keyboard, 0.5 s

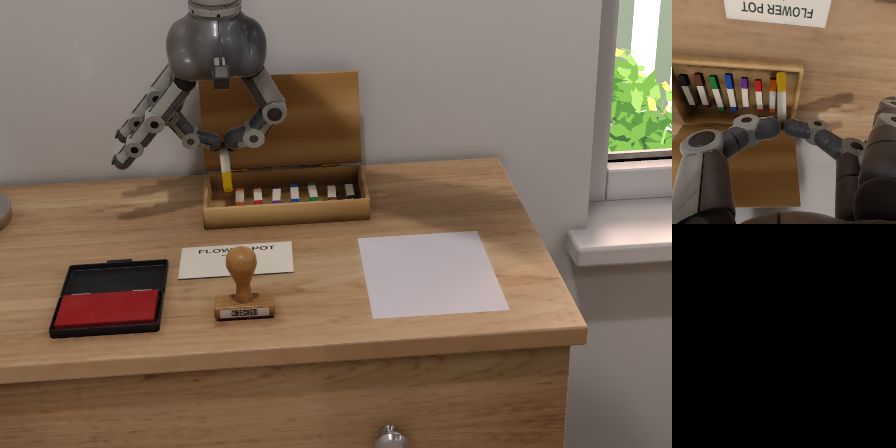R -155 488 1252, -6 99 16, -99 -4 -10, 3, tips 0 -16 158, 30 115 165, 0 10 160, -30 115 165. Camera 576, -2 43 90, 100 4 0

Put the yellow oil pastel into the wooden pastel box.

> a6 f26 w23 k1 e5 x3
